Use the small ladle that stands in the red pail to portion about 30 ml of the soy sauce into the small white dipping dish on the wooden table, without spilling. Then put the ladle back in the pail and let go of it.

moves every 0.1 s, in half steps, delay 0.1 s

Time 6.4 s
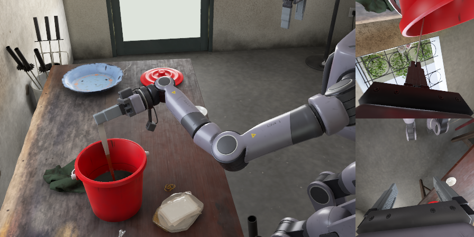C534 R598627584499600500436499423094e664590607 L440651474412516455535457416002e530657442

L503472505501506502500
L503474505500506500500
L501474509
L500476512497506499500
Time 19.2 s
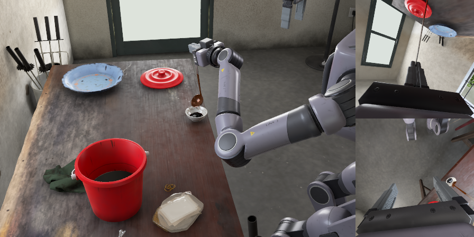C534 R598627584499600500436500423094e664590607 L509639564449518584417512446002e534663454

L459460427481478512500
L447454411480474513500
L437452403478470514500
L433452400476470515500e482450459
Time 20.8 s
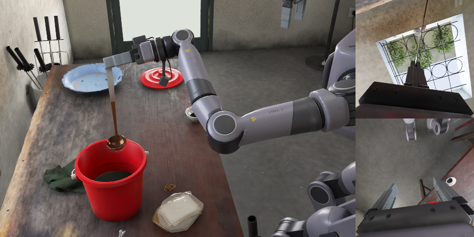C534 R598627583499600500436500423094e664590607 L446618487404517480510453412002e525639438

L482584457505486504500
L496602467507496503500
L503598475506500501500e517530459
L504580481504500500500
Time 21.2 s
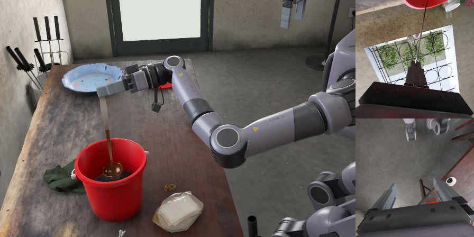C534 R598627583499600500436500423094e664590607 L443636478405516473518457411002e527645433

L505560490
L503546493
L501536494
L501534494
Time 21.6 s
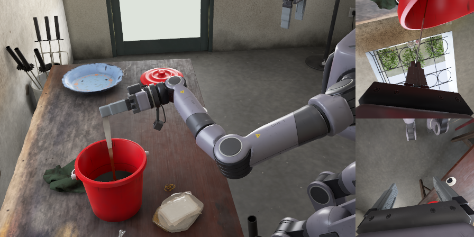C534 R598627583499600500436499423094e664590607 L443649476405516473518459411002e530649428

L501530494
L501524494
L501516497
hold
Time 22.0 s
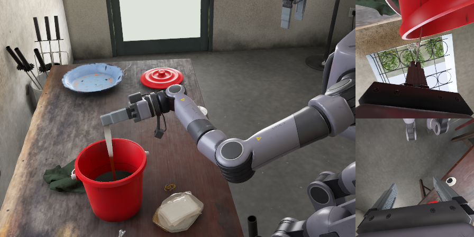C534 R598627583499600500436499423094e664590607 L444655475405516473518458411002e531651427

hold
hold
L500498500
hold
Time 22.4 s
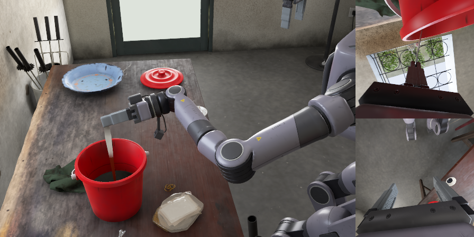C534 R598627583499600500436500423094e664590607 L444655475405516473518458411002e531652427

L501498502
hold
hold
hold
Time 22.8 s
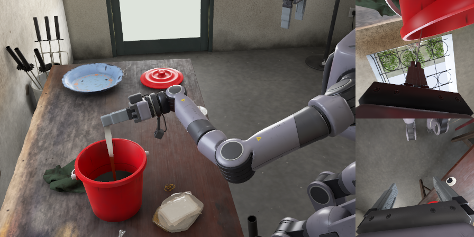C534 R598627583499600500436500423094e664590607 L444655475405516473518458411002e531652427

L500492500
L501484502
L499478503
L498476504
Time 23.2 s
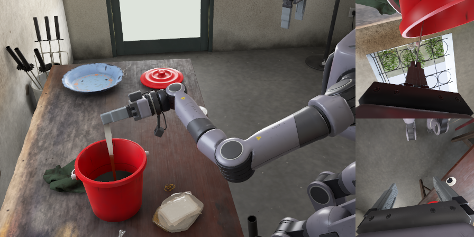C534 R598627583499600500436500423094e664590607 L444652475405516473518459411002e531651427

L499474506
L499474506
L499474506
L499474506498500501500
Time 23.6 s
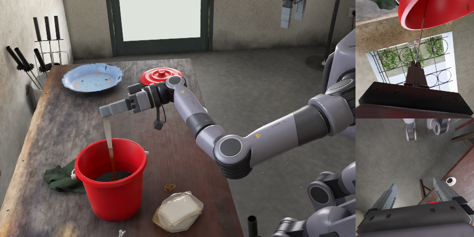C534 R598627583499600500436500423094e664590607 L444647476405516473518459411002e530650428

L500474507
L497478511496500500500e491486512
L496482517490500499500
L495482522486500497500
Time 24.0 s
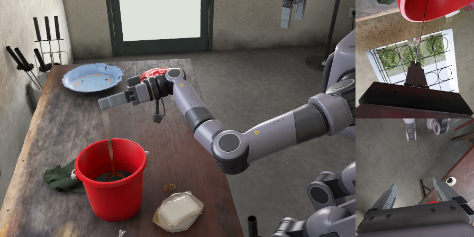C534 R598627583499600500436500423094e664590607 L443642478405515473518456412002e529648430

L495484526486500497500
L495486526485500498500
L496482524486500497500
L496474519489500497500
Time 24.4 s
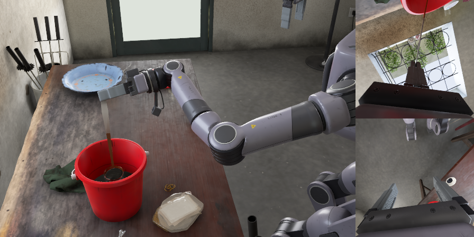C534 R598627583499600500436500423094e664590607 L442639484405514471517446417002e527646437

L497470514
L497468511497500499500
L498462508497500499500
L498460508
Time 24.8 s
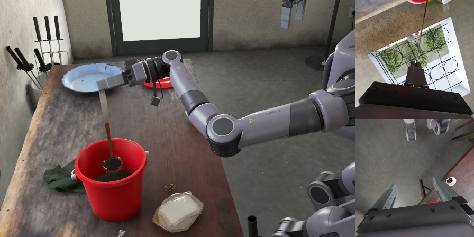C534 R598627583499600500436500423094e664590607 L441632487406514470517443420002e526644441

L498462508
L499464506
L499470503
L499478503
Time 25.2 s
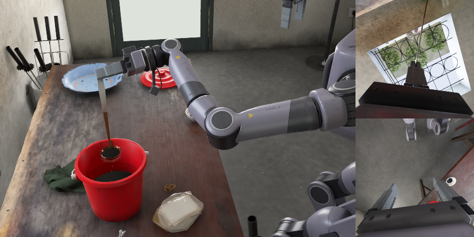C534 R598627583499600500436500423094e664590607 L441624488406514470517443420002e525640444

hold
hold
L500500500
hold
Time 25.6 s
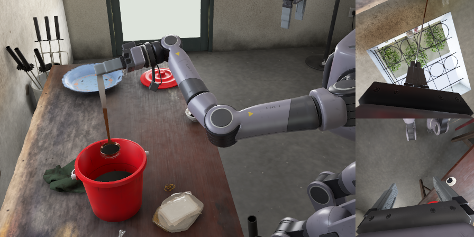C534 R598627583499600500436500423094e664590607 L441622488406514470517443420002e525639445

hold
hold
hold
hold
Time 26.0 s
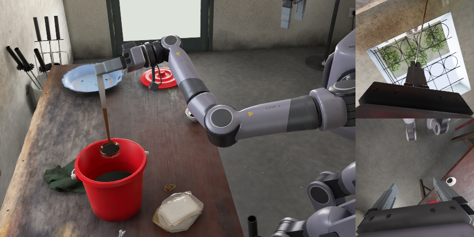C534 R598627583499600500436500423094e664590607 L441622488406514470517443420002e525639445

hold
hold
hold
hold
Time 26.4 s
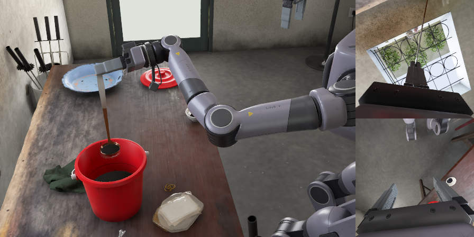C534 R598627583499600500436499423094e664590607 L441622488406514470517443420002e525639445

hold
hold
hold
L503500505500502500500
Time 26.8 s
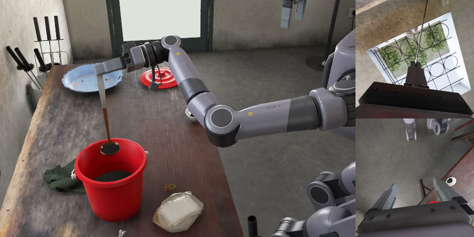C534 R598627583499600500436500423094e664590607 L441622488406514470517443420002e525639445

L508500509
L514500515500504500500
L518500522500506500500
L520500525498508501500
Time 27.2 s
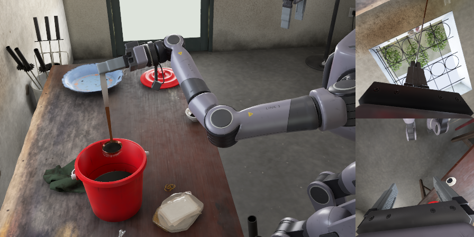C534 R598627583499600500436499423094e664590607 L443622491405514472515443419002e525640445

L521500527498508501500
L524500527500508500500e500498500
L529500531500510500500
L538498542500512500500
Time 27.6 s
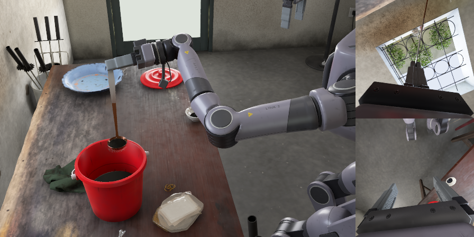C534 R598627583499600500436500423094e664590607 L448622497403514478510443419002e525640446

L549500556499516498500
L561500568500520500500
L569502577500524500500
L573508579500526500500e502508522
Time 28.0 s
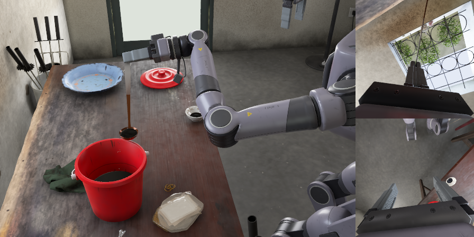C534 R598627583499600500436500423094e664590607 L460622510401514491499443418002e525642448

L575512578500526500500e502506522
L574514577500526500500
L575520578500526500500
L575526576500526500500
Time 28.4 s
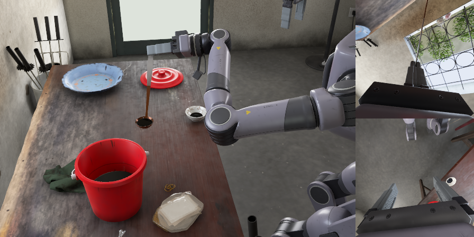C534 R598627583499600500436499423094e664590607 L476625527402514511483443420002e526644453

L576530573500526500500
L576532573500526500500e510514531
L577532575500526500500
L576532573498528501500
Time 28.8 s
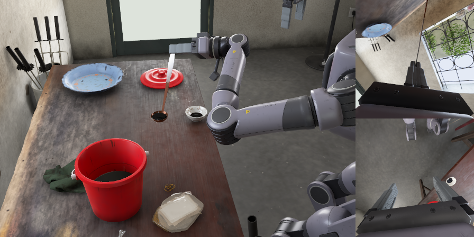C534 R598627583499600500436500423094e664590607 L495633545406514532466443425002e529650462

L578532572498528501500
L577532570500528500500
L578534572500528500500e516514533
L578534569500528500500
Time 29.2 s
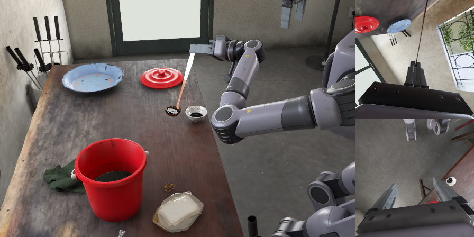C534 R598627583499600500436500423094e664590607 L510639558414514548453443433002e532654467

L579534571500530500500
L579536571500530500500
L576536566500528500500e520514528
L570534560500526500500e516508525
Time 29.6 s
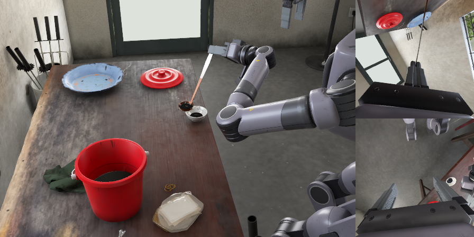C534 R598627584499600500436500423094e664590607 L529648575428514568438443446002e538658476

L559534553500524500500
L544532541498518501500
L533528531498514501500
L522522520500508500500
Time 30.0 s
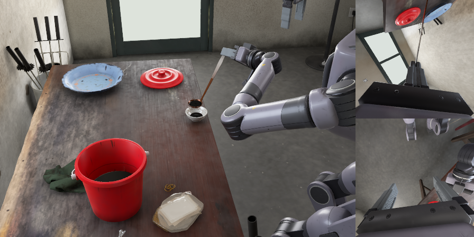C534 R598627583499600500436500423094e664590607 L540655584438514577432442456002e541660479

L514514510500504500500
L506506506500502500500
hold
hold
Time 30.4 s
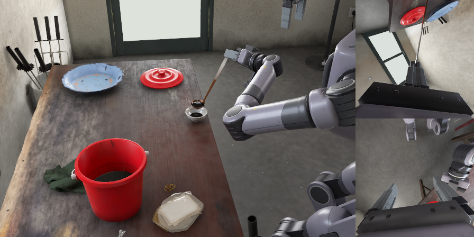C534 R598627583499600500436499423094e664590607 L541657586440514579430443457002e542661480

hold
hold
hold
hold
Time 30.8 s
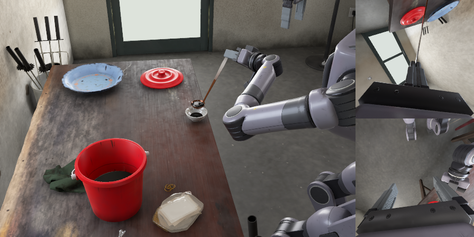C534 R598627583499600500436500423094e664590607 L541657586440514579430443457002e542661480

hold
hold
L499504498
L499506498
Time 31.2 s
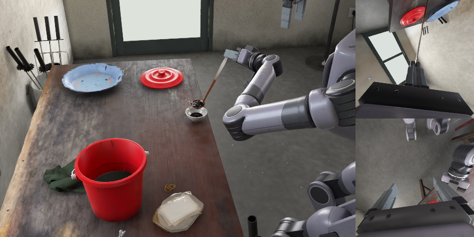C534 R598627583499600500436499423094e664590607 L541657586440514578430443457002e542661480

L496508498501500497500
L493508497502500496500
L489508493505500492500
L488504491506500491500
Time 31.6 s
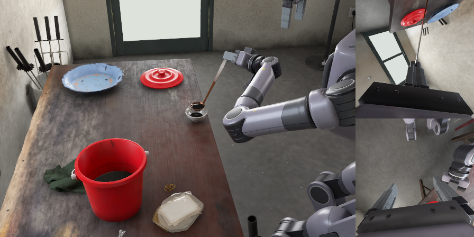C534 R598627583499600500436499423094e664590607 L540659585440515579429445456002e542662479

L484498489507500489500
L479492485508500486500
L476486484511500484500
L473484484511500484500e487496475
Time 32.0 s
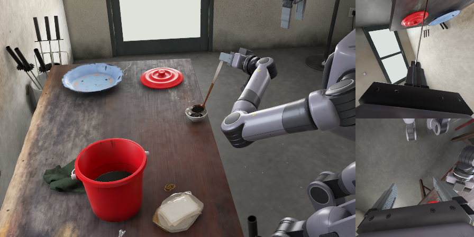C534 R598627583499600500436499423094e664590607 L536658582442516580424455453002e540663475

L471482483511500484500e484492475
L470482481511500484500
L471482483511500484500
L472484482511500484500
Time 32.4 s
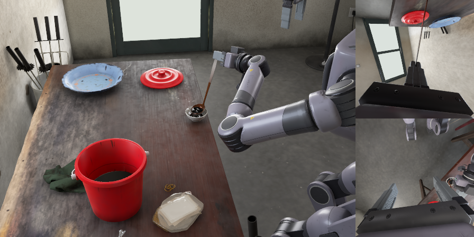C534 R598627583499600500436499423094e664590607 L530654579444517581419469450002e538663469

L471486480511500484500
L468488480510500482500
L466488479512500481500
L466488479513500480500
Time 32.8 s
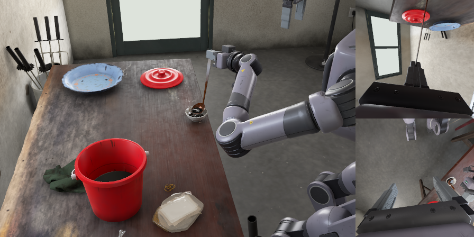C534 R598627583499600500436499423094e664590607 L523651575446518582416485448002e536663464

L462490477513500480500
L458492474515500479500e491494463
L453496470516498476500
L449496468516498473500
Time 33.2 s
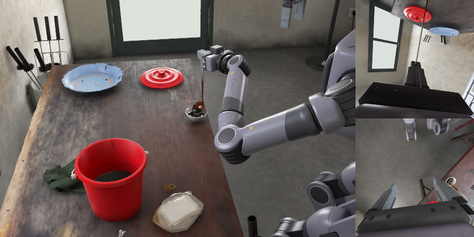C534 R598627583499600500436499423094e664590607 L513649568449517584415507447002e534662454

L449500468516500473500
L447504467518500472500
L447508467519500470500
L447512467519500470500
